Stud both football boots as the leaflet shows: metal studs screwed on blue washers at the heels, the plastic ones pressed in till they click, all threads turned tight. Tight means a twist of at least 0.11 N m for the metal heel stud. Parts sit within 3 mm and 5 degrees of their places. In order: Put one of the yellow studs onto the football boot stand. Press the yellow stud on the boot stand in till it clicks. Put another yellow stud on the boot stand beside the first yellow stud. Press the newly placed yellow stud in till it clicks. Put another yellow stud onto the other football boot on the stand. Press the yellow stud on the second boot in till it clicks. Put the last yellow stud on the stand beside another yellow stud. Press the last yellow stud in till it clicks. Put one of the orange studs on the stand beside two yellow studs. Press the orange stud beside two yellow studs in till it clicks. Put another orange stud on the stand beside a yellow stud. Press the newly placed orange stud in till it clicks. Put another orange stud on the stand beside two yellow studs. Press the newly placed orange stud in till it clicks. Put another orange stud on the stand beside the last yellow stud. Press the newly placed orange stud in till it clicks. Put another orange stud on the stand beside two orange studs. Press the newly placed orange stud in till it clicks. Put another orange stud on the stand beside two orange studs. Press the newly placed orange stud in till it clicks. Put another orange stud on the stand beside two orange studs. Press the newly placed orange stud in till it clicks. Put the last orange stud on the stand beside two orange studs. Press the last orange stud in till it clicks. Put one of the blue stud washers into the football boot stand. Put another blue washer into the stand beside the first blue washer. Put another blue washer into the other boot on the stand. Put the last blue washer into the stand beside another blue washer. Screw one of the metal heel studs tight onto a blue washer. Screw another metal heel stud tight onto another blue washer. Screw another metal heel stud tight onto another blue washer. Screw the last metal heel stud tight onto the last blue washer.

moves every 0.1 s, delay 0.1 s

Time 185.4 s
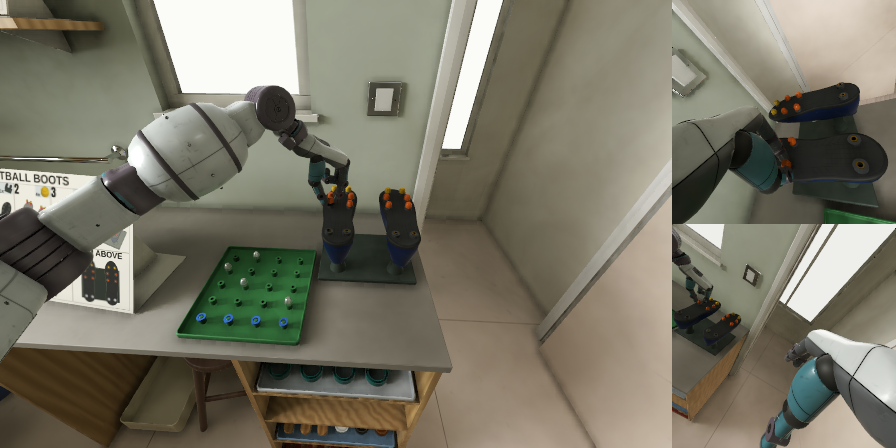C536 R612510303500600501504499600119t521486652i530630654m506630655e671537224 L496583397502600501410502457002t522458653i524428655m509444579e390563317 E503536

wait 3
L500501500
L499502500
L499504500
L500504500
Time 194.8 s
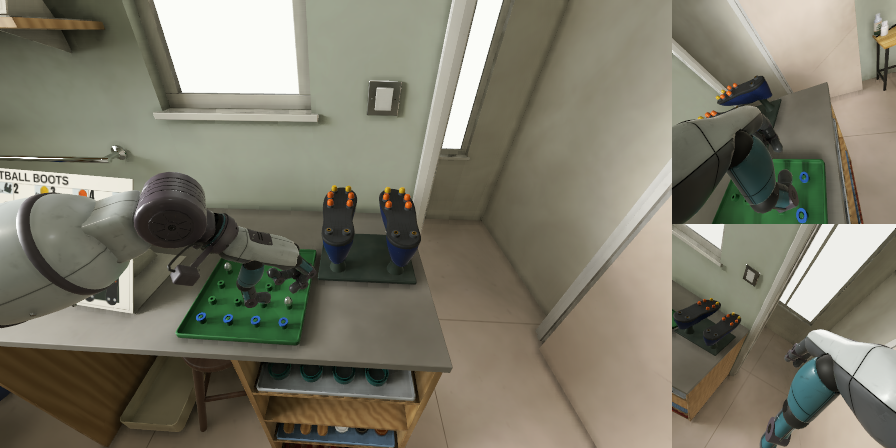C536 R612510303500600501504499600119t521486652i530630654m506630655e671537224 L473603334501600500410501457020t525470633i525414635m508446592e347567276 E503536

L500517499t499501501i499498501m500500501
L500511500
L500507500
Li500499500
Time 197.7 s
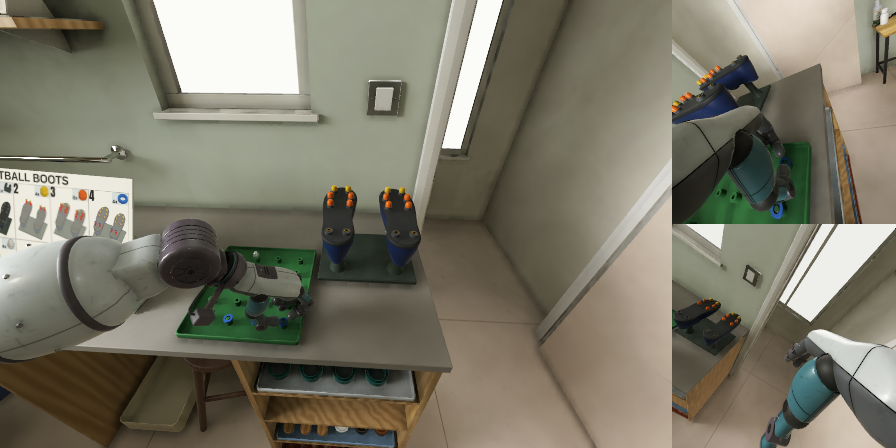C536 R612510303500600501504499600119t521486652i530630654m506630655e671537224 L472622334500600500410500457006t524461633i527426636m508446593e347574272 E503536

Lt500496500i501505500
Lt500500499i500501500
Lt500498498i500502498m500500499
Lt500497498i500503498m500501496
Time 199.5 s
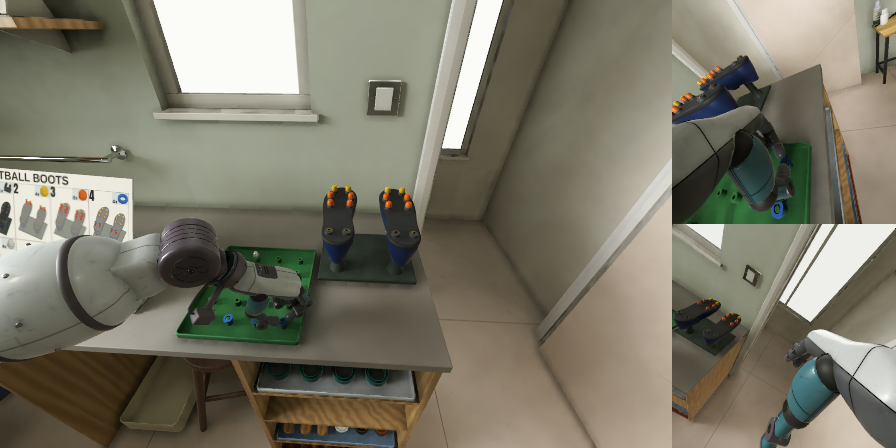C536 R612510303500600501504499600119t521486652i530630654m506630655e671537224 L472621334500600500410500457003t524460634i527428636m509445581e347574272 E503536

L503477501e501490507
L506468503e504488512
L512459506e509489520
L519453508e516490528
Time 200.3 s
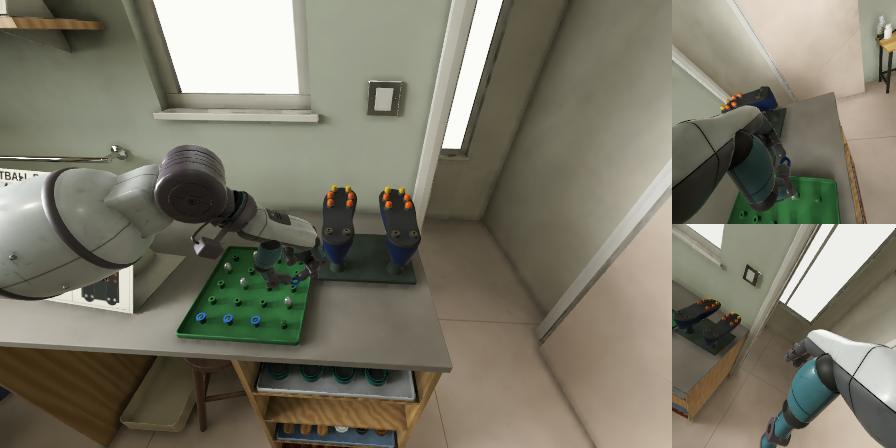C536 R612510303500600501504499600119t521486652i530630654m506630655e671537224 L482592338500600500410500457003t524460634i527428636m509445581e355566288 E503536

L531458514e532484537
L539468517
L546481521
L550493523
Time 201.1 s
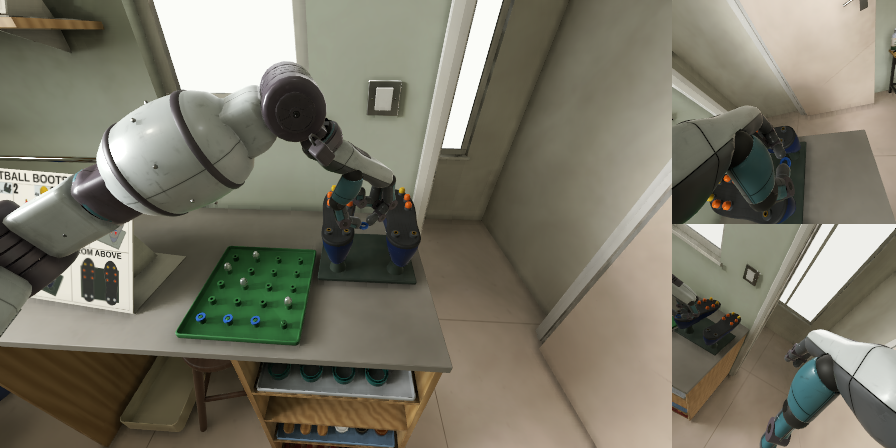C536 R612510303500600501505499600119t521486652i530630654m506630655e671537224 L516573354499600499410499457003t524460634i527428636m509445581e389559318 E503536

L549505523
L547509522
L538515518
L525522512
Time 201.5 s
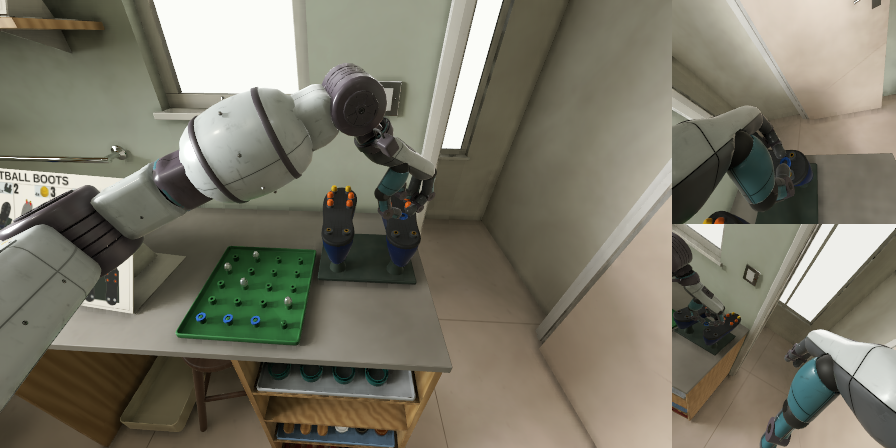C536 R612510303500600501505499600119t521486652i530630654m506630655e671537224 L536574363500600499410499457003t524460634i527428636m509445581e409559327 E503536

L511524506e507511500
L502522502e499509498
L499516501
L500512500
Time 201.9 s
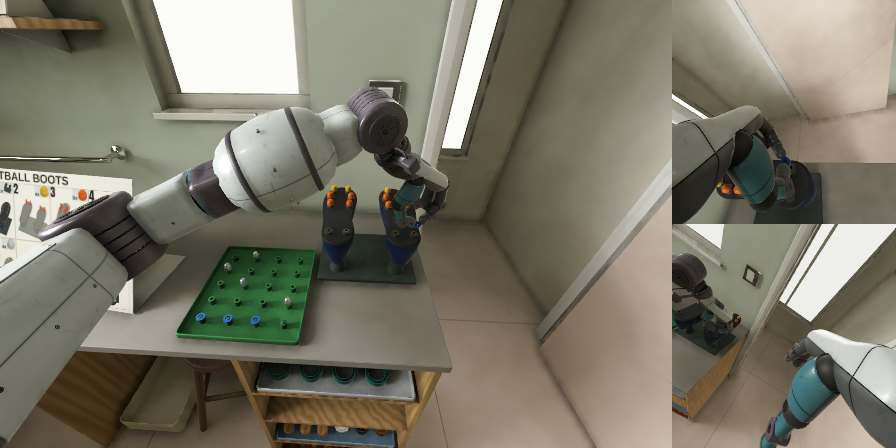C536 R612510303500600501504499600119t521486652i530630654m506630655e671537224 L543583366500600500410500457003t524460634i527428636m509445581e414562328 E503536

L500508500
hold
hold
hold
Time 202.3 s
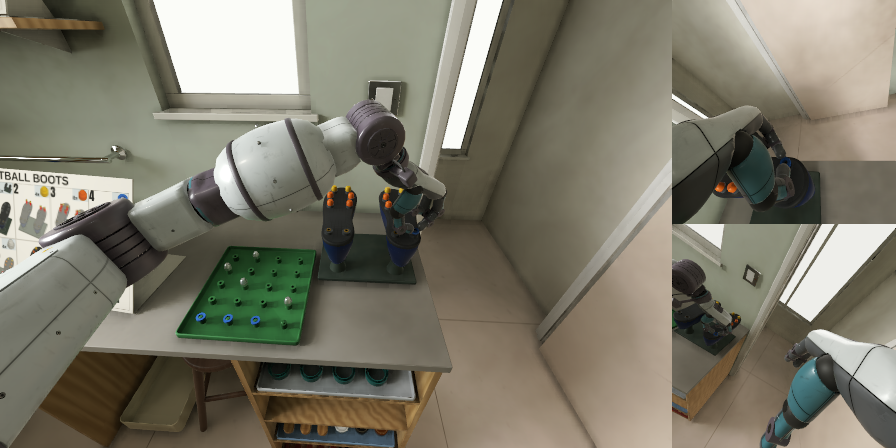C536 R612510303500600501504499600119t521486652i530630654m506630655e671537224 L543586366500600500410500457003t524460634i527428636m509445581e414564327 E503536

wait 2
L500501501
L501502502
L501503501
L500503500
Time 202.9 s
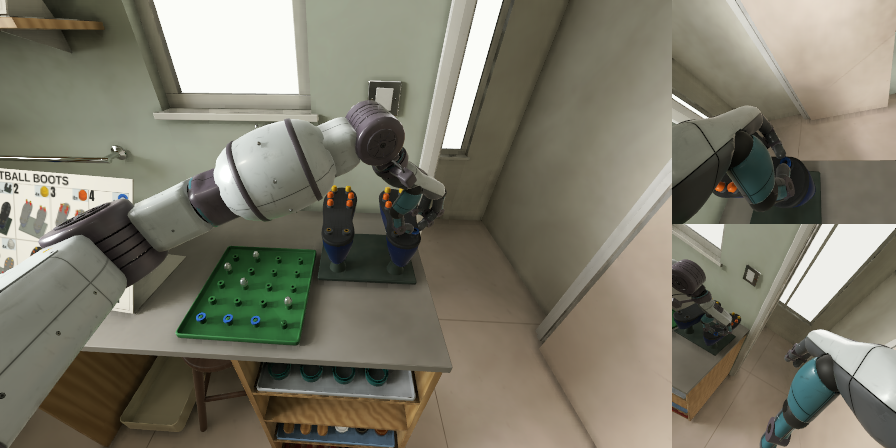C536 R612510303500600501504499600119t521486652i530630654m506630655e671537224 L543587367500600500410500457003t524460634i527428636m509445581e414564327 E503536

L500503500
hold
L500501500
hold
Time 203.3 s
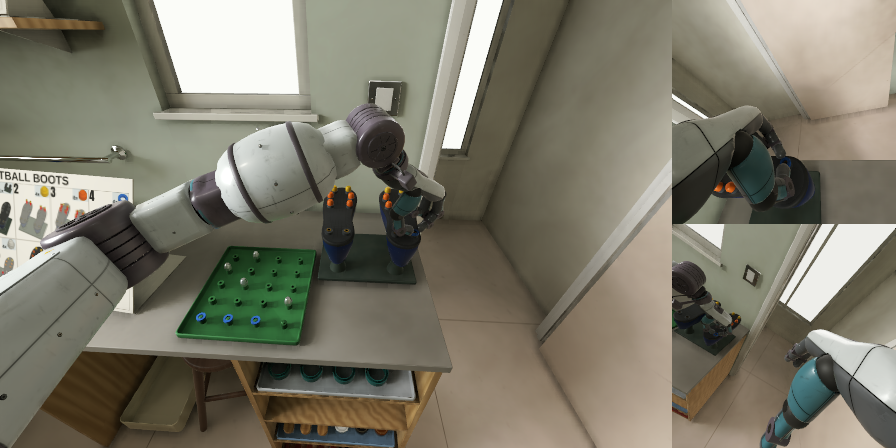C536 R612510303500600501504499600119t521486652i530630654m506630655e671537224 L544588367500600500410500457003t524460634i527428636m509445581e414565327 E503536

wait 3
Lt500498499i500502500
Lt500501500i500501500
Li500499500
Lt500501500
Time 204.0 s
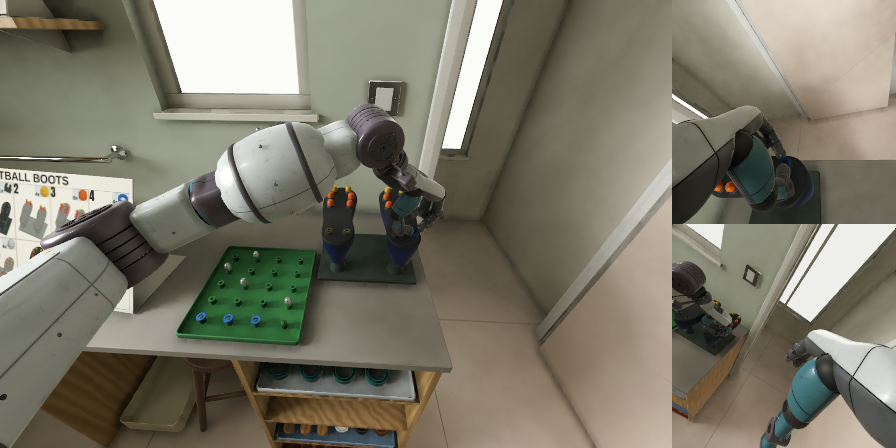C536 R612510303500600501504499600119t521486652i530630654m506630655e671537224 L544588367500600500410500457004t524460634i527429636m509445581e414565327 E503536

Lt500502500i500497500m500500501
Lt500504500i499493500m500501506
Lt500507499i499490499m500500507
Lt500509499i498489499m500500508
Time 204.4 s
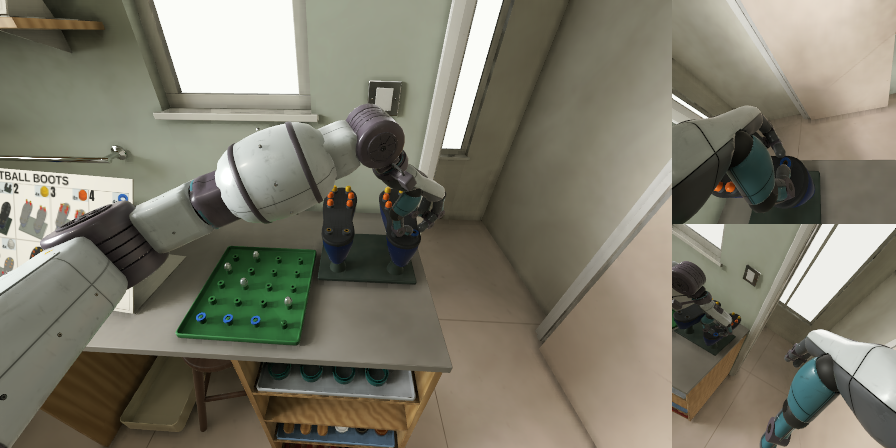C536 R612510303500600501504499600119t521486652i530630654m506630655e671537224 L544588367500600500410500457007t524463634i527425636m509446583e414565327 E503536

Lt500506500m500500506
Lt500502500m500500505
hold
hold
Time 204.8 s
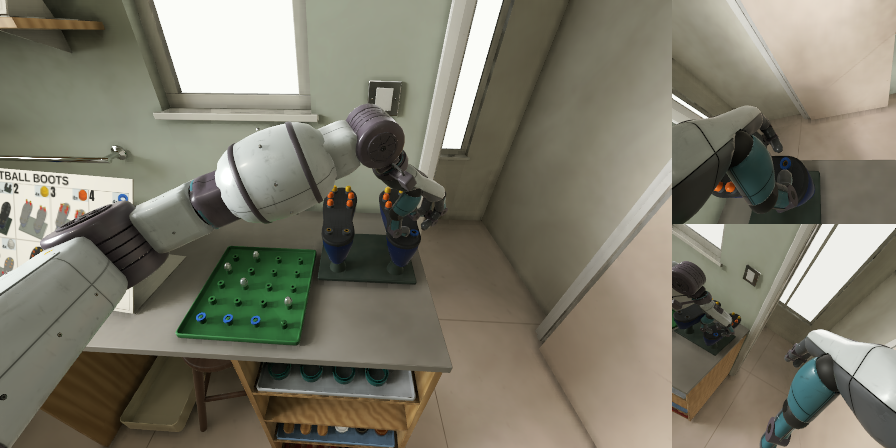C536 R612510303500600501504499600119t521486652i530630654m506630655e671537224 L544588367500600500410500457020t524470633i525414635m509446592e414565327 E503536

L500499500
L500496500
L500496500
L500497500
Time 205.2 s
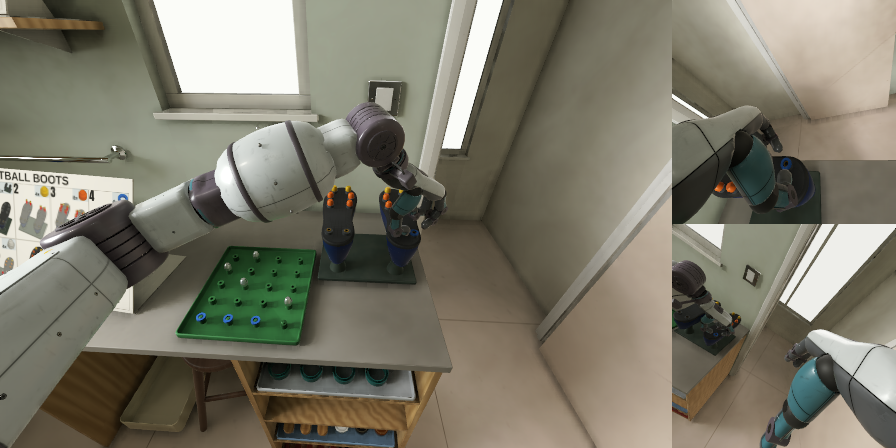C536 R612510303500600501504499600119t521486652i530630654m506630655e671537224 L543587367500600500410500457020t524470633i525414635m509446593e414565327 E503536

hold
hold
hold
L500494500
L500486500
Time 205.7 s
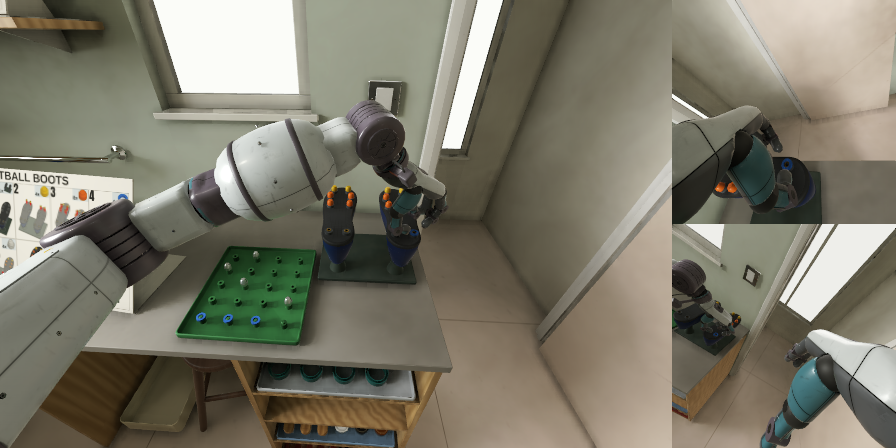C536 R612510303500600501504499600119t521486652i530630654m506630655e671537224 L543586367500600500410500457020t524470633i525414635m509446593e414564327 E503536

L497477499
L491473496
L477475491
L463481487e467490491
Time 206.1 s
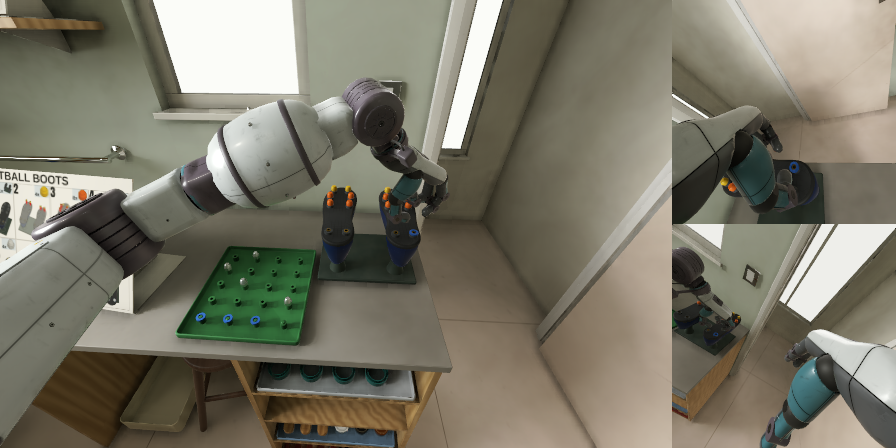C536 R612510303500600501504499600119t521486652i530630654m506630655e671537224 L541577366500600501410501457020t524470633i525414635m509446593e413561328 E503536

L453489483e457495485
L449495481e453500481
Re500499499 L448499480e451503477
L448500481e453502475
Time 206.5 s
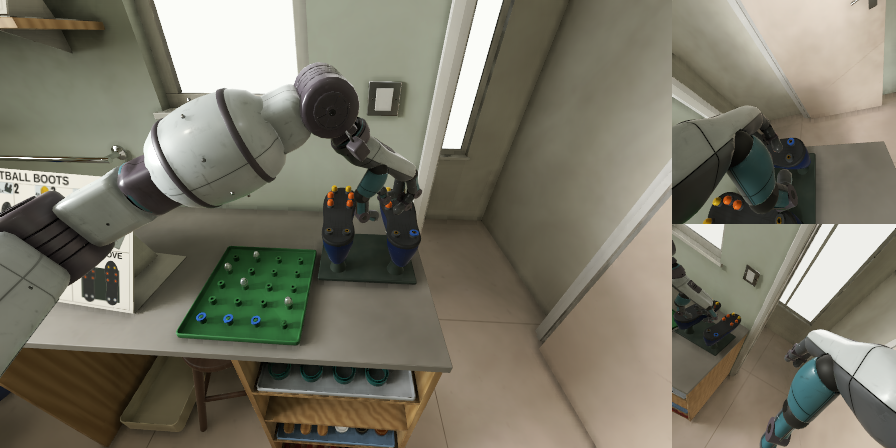C536 R612510303500600501504499600119t521486652i530630654m506630655e671537224 L522573359501600501410501457020t524470633i525414635m509446593e397558322 E503536

L448499481e453500472
L447500480
L447500481
L448503481
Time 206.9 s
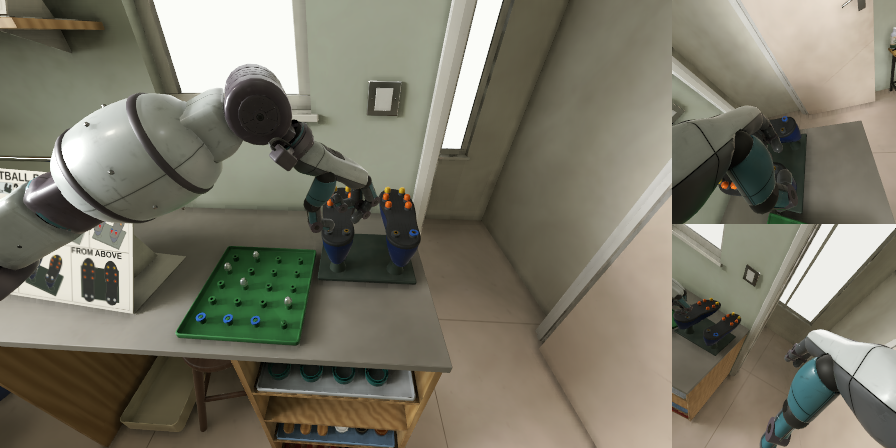C536 R612510303500600501504499600119t521486652i530630654m506630655e671537223 L500573350501600501410501457020t524470633i525414635m509446593e377559310 E503536

L450511482
L453521483e459502458
L458532484
L463539486
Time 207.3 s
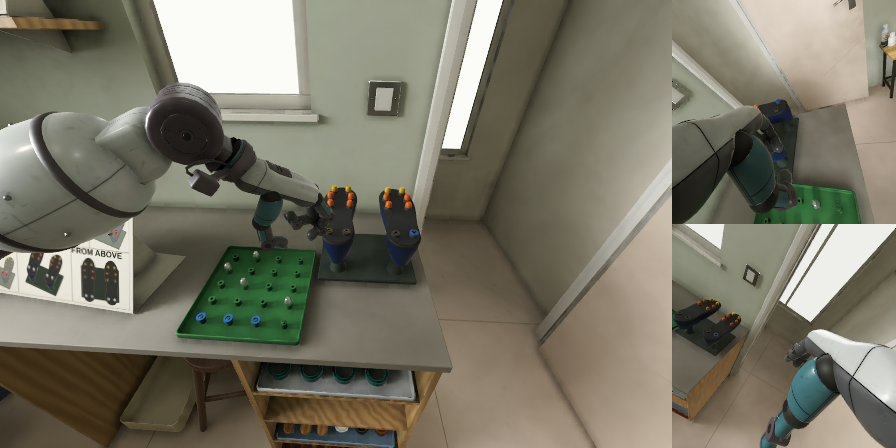C536 R612510303500600501504499600119t521486652i530630654m506630655e671537223 L480578343501600501410501457020t524470633i525414635m509446593e359561294 E503536

L467543488
L468544489
L469543489
L471541489
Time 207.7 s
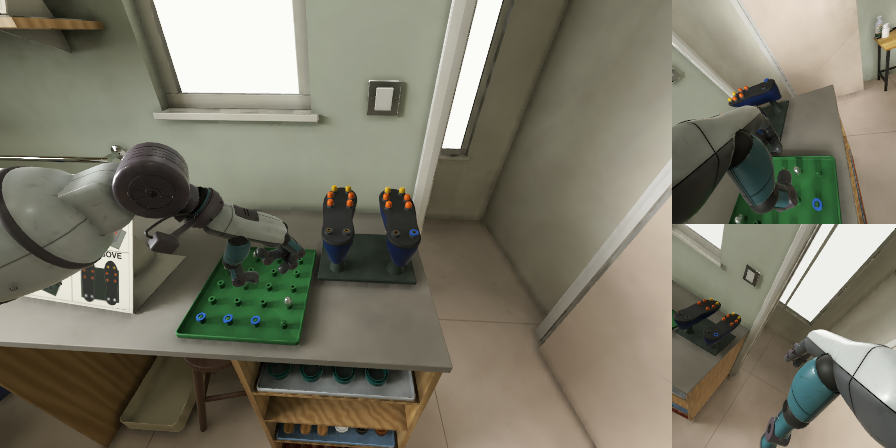C536 R612510303500600501504499600119t521486652i530630654m506630655e671537223 L466596338500600501410501457020t524470633i525414635m509446593e346564276 E503536

L478535491e485497472
L485530494
L492523498
L497519499
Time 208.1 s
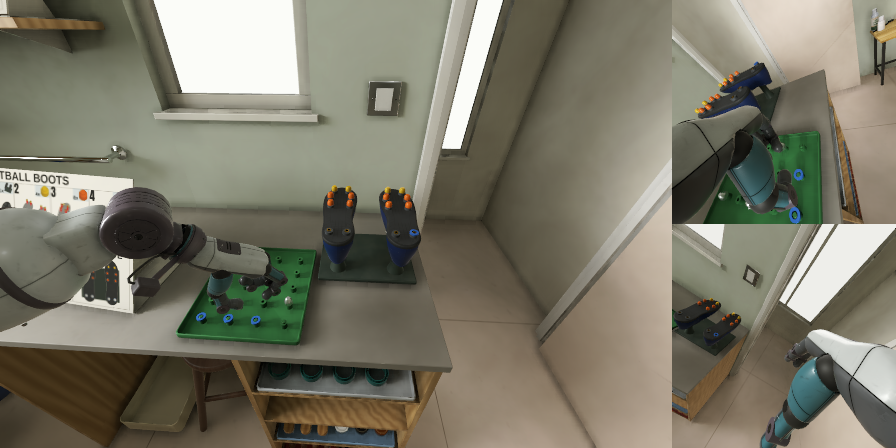C536 R612510303500600501504499600119t521486652i530630654m506630655e671537223 L458608335501600500410501457020t524470633i525414635m509446593e340564264 E503536

L499512500
L500508500
L500504500
hold
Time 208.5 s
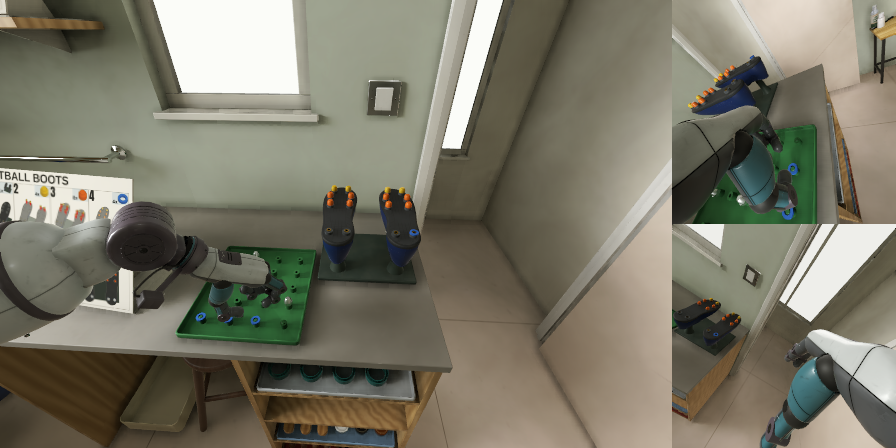C536 R612510303500600501504499600119t521486652i530630654m506630655e671537223 L458615335500600500410500457020t524470633i525414635m509446593e339565262 E503536

hold
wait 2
L500507500t500497500i500502500
L500514500t500498500m500500499
L500516500t500499500i500501500m500500501
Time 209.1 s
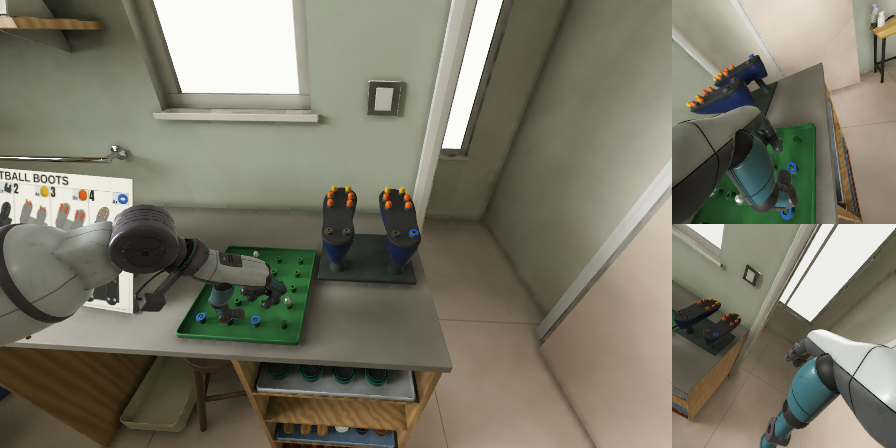C536 R612510303500600501504499600119t521486652i530630654m506630655e671537224 L457617335500600500410500457018t524469633i525415635m509446593e339566262 E503536

L500514500i500501500m500500501
L500510500t500498499i500503499m500500498
L500507500t500501500i500500501m500500499
Lt500499500i500502500m500500499
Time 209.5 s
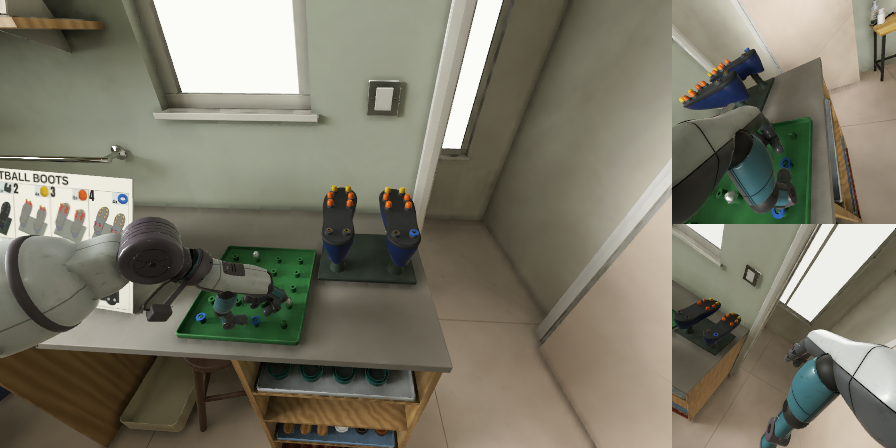C536 R612510303500600501504499600119t521486652i530630654m506630655e671537223 L457622335500600500410501457016t524467633i526417635m509446592e339567261 E503536

Lt500500501i500499501m500500501
hold
Li500499500
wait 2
Lt500496500i500504500
L500501500t500495500i500505500
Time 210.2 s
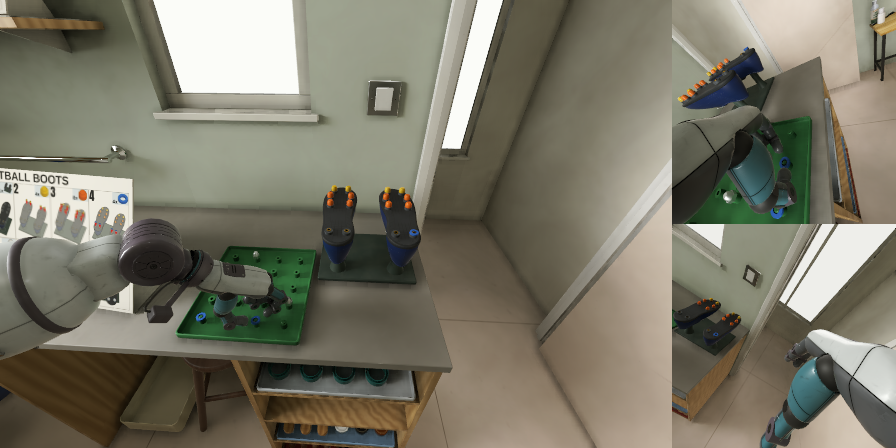C536 R612510303500600501504499600119t521486652i530630654m506630655e671537223 L457622335500600500410501457016t524467633i526416635m509446593e339568261 E503536

Li501505500
Li501505500
Lt500499500i501505500
Lt500499500i500505500
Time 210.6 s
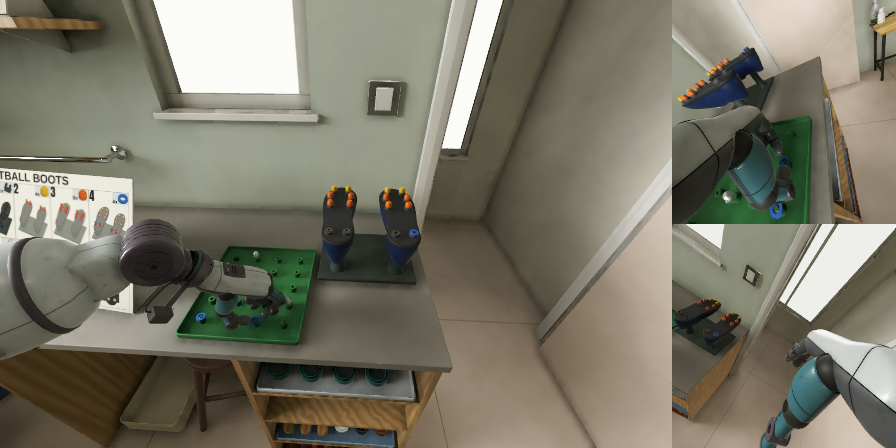C536 R612510303500600501504499600119t521486652i530630654m506630655e671537223 L457623335500600500410500457008t524462634i527423635m509446593e339568261 E503536

Lt500498500i500505500
Lt500496500i500505500
Lt500496500i501505500
Lt500499499i500501499
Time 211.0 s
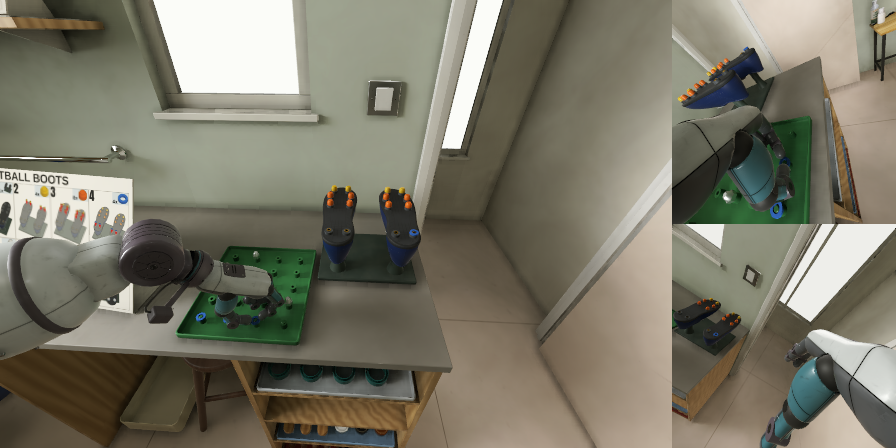C536 R612510303500600501504499600119t521486652i530630654m506630655e671537223 L457622335500600500410501457004t524460634i527428636m509446593e339568261 E503536

Lt501497498i501503498m500500497
Lm500501496
Lt501495498i501504498
Lm500500496
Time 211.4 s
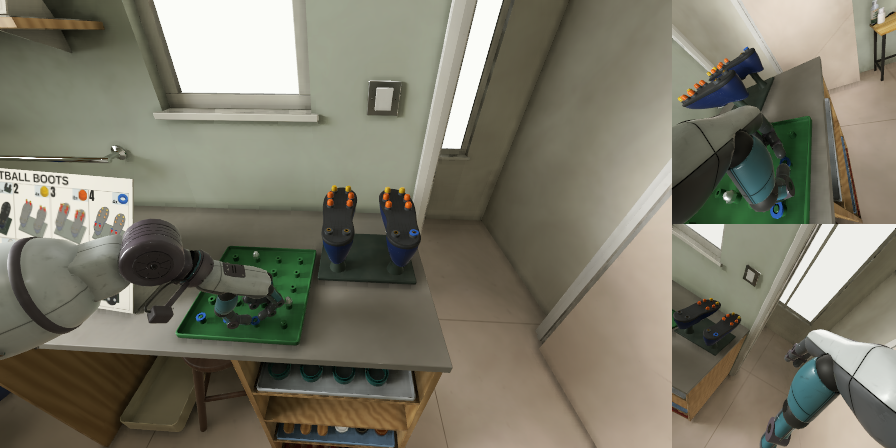C536 R612510303500600501504499600119t521486652i530630654m506630655e671537223 L457622335500600500410501457003t524460633i527428636m509446590e339568261 E503536

Lm500500496
Lt500496498m500500496
Lm500500496
hold
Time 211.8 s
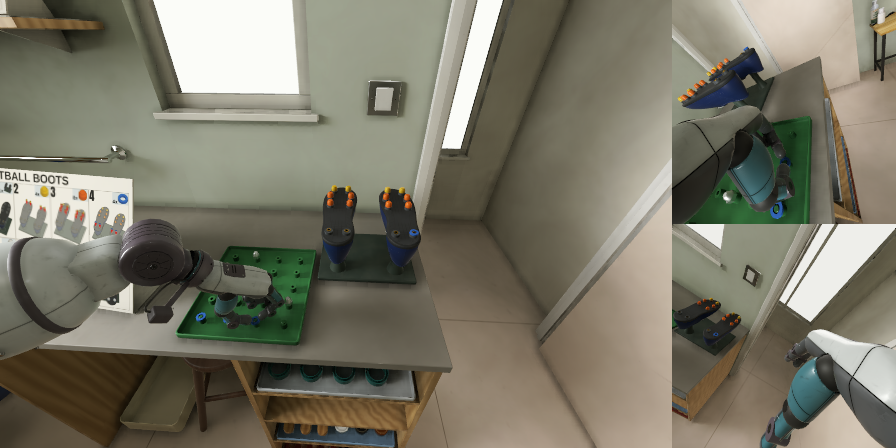C536 R612510303500600501504499600119t521486652i530630654m506630655e671537223 L457622335500600500410501457003t524460633i527428636m509446585e339568261 E503536

Lm500499497
hold
hold
hold
L500498500
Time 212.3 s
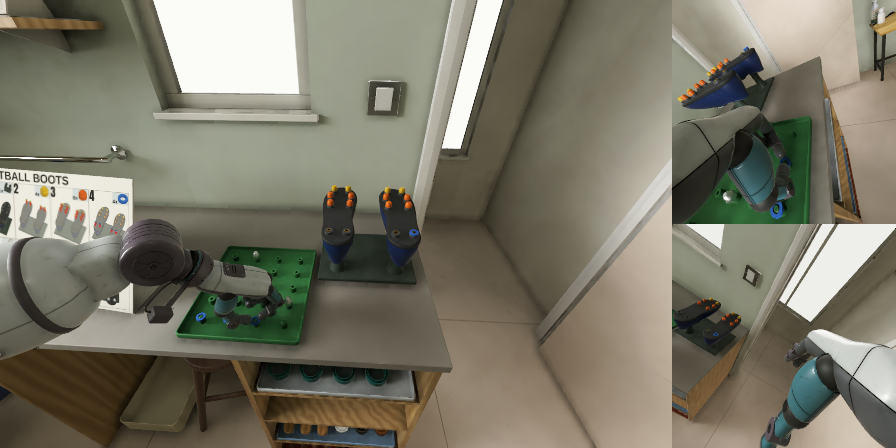C536 R612510303500600501504499600119t521486652i530630654m506630655e671537223 L457622335500600500410501457004t524460633i527428636m509445581e339568261 E503536

L500495500
L500489500
L501484500
L504476502
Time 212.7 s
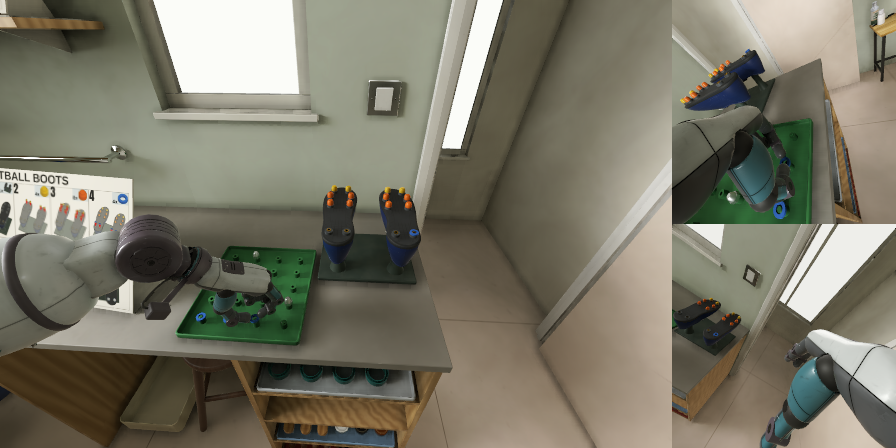C536 R612510303500600501504499600119t521486652i530630654m506630655e671537223 L457619335500600500410500457004t524460633i527428636m509445581e339567261 E503536

L508467504e505493513
L515459507500499500500e509493521
L522454510500497500500e515495530
L527453511499497500500e520497537
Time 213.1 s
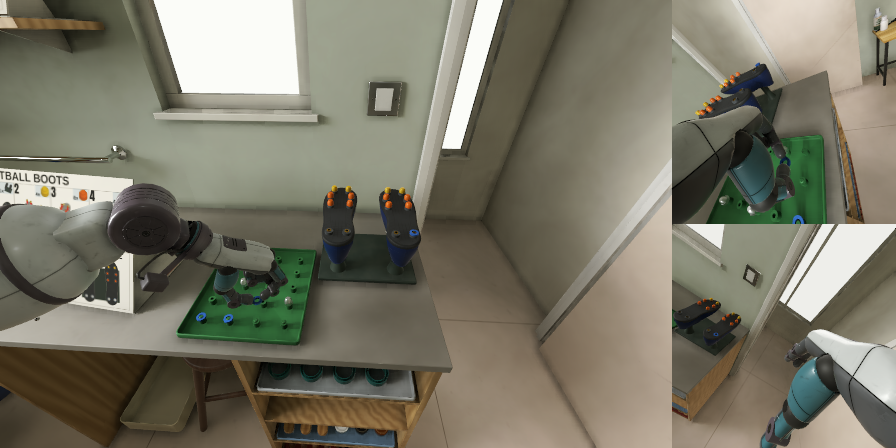C536 R612510303500600501504499600119t521486652i530630654m506630655e671537224 L462605337501600501410501456004t524460633i527428636m509445581e341565266 E503536

L529453512499497500500e523496540
L530453513500497500500e526493541
L530453513501496500500e527489540
L534457514500496500500
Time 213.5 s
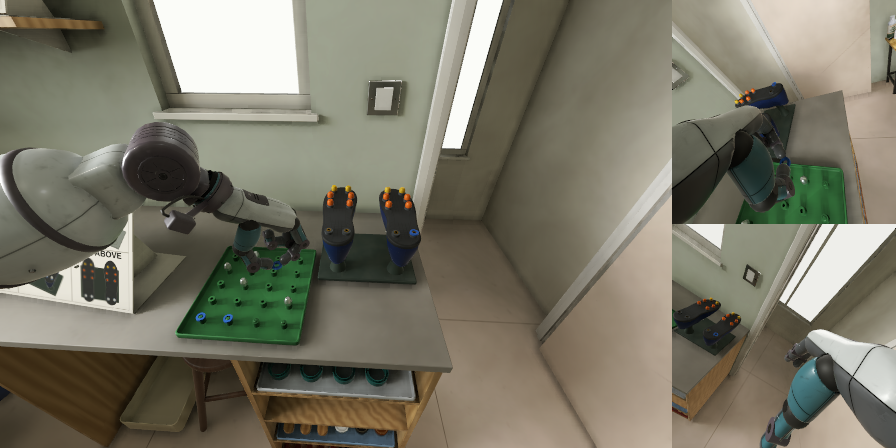C536 R612510303500600501504499600119t521486652i530630654m506630655e671537224 L472588341500600500412500452004t524460633i527428636m509445581e350563282 E503536

L540466516500496500500
L546478520500496500500
L550490522500496500500
L552498522501496500500
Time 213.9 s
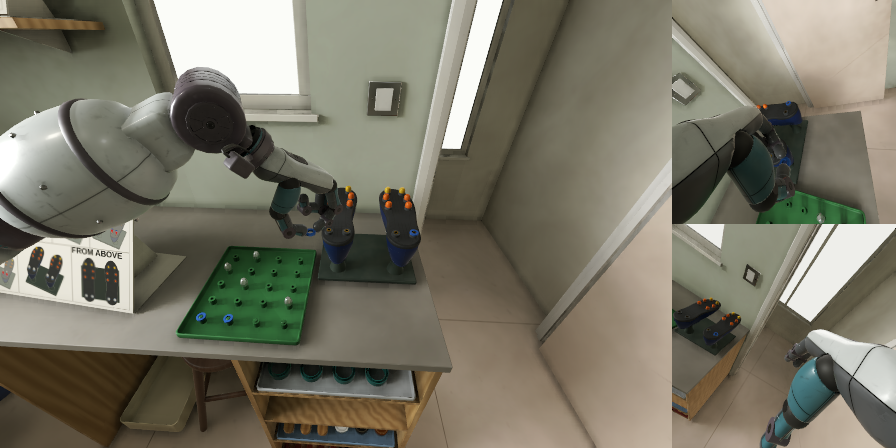C536 R612510303500600501504499600119t521486652i530630654m506630655e671537224 L488573348500600499415500447004t524460633i527428636m509445581e365560300 E503536

L552501522501496500500e547497535
L552502522501496500500
L552501522501497500500
L552504521501497500500
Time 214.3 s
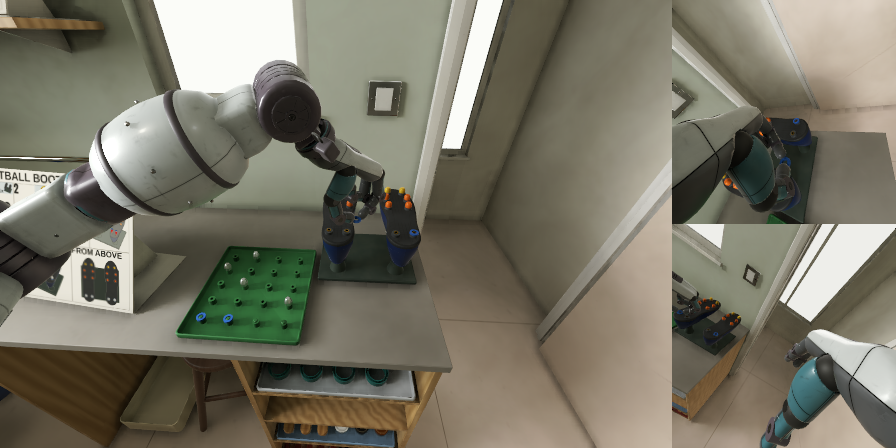C536 R612510303500600501504499600119t521486652i530630654m506630655e671537224 L513573358500600499419499442004t524460633i527428636m509445581e385559316 E503536

L550508521502497499500
L540515517502498499500
L526522512501498499500e519509506
L512525506
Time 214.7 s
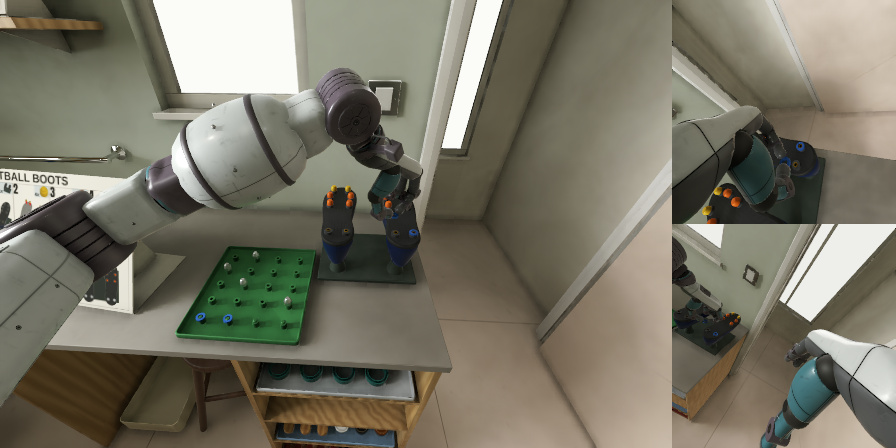C536 R612510303500600501504499600119t521486652i530630654m506630655e671537224 L530576365500600499420499439004t524460633i527428636m509445581e404560325 E503536

L503522502
L499518501
L499513500501500500500
L500507500
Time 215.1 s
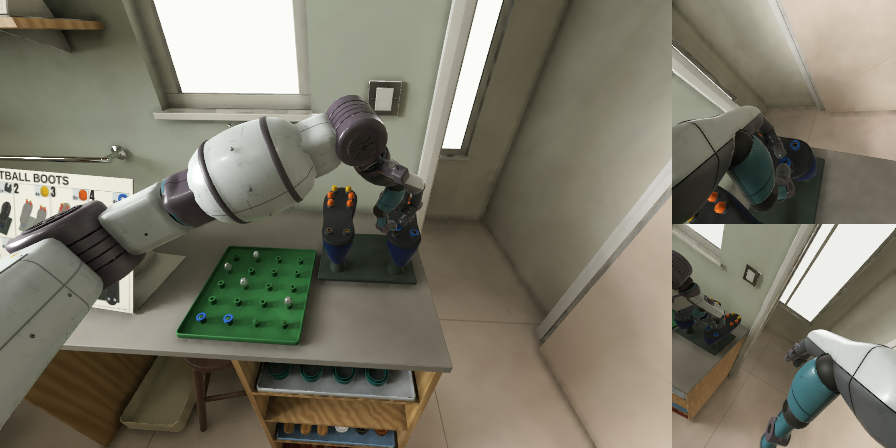C536 R612510303500600501504499600119t521486652i530630654m506630655e671537224 L533585367500600500421500438004t524460633i527428636m509445581e406564325 E503536

hold
hold
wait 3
L500501500
L499503501
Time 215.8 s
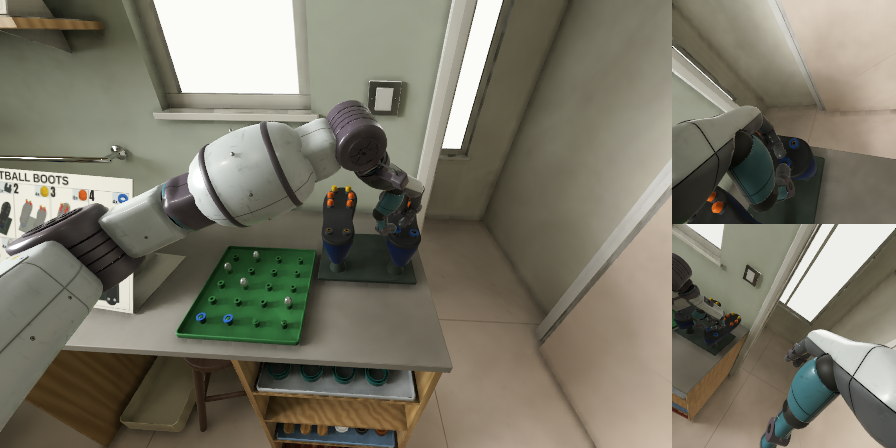C536 R612510303500600501504499600119t521486652i530630654m506630655e671537223 L533586367500600500421500438004t524460633i527428636m509445581e406565324 E503536

L499504501
L500504500
hold
L500502500
